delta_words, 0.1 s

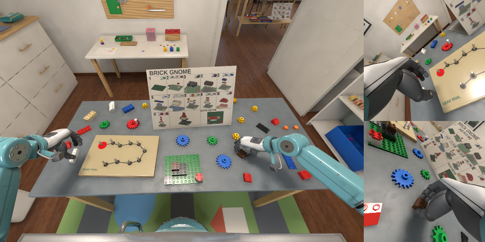R 280 614 297, 0 100 0, -70 0 71, 26, tips 15 27 124, 24 68 125, 6 68 125. L -401 491 251, 0 100 0, 14 0 -99, 38, tips 15 -21 124, 24 -74 125, 6 -74 125. Base. Head 0 52. Camera 633, 0 78 62, 100 0 0

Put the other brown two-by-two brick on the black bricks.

R right 0 close 15t501517495i499491498m500490497 L close 1t500500500i500500500m500500500 B500500500
